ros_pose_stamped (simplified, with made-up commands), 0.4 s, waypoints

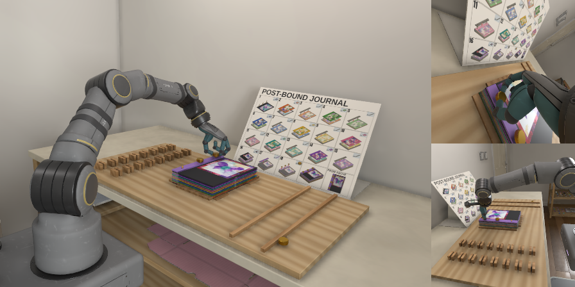R 598 60 890, 0 1 -100, 40 -92 -2, 7, tips 14 25 90, 19 52 92, 5 38 52. Base. Camera -265 -634 1254, 75 60 -28, 64 -77 5
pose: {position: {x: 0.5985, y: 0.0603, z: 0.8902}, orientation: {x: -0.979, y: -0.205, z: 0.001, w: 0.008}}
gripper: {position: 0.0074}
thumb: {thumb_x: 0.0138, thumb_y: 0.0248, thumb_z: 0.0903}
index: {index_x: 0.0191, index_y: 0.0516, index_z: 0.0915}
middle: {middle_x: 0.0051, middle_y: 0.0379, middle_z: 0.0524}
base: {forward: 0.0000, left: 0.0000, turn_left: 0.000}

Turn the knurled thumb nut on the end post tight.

pose: {position: {x: 0.5975, y: 0.0611, z: 0.8901}, orientation: {x: -0.999, y: -0.034, z: 0.004, w: 0.002}}
gripper: {position: 0.0000}
thumb: {thumb_x: 0.0167, thumb_y: 0.0338, thumb_z: 0.0867}
index: {index_x: 0.0157, index_y: 0.0446, index_z: 0.0878}
middle: {middle_x: 0.0051, middle_y: 0.0379, middle_z: 0.0523}
base: {forward: 0.0001, left: 0.0001, turn_left: 0.000}
